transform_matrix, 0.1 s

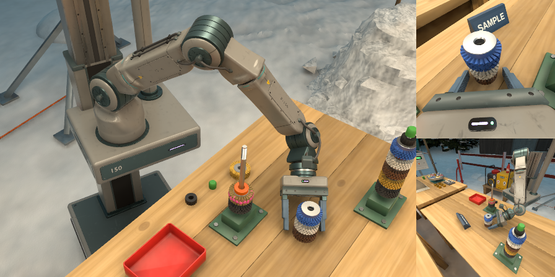R 630 256 16, 70 -43 -57, -52 -85 0, 77. Camera 1070 -262 869, -65 37 -67, 49 87 0
matrix: 0.490 -0.520 0.700 0.630 -0.298 -0.854 -0.426 0.256 0.820 0.000 -0.573 0.016; gripper: 0.077

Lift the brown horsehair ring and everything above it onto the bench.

matrix: 0.484 -0.528 0.698 0.601 -0.308 -0.849 -0.428 0.266 0.819 -0.008 -0.573 0.036; gripper: 0.074
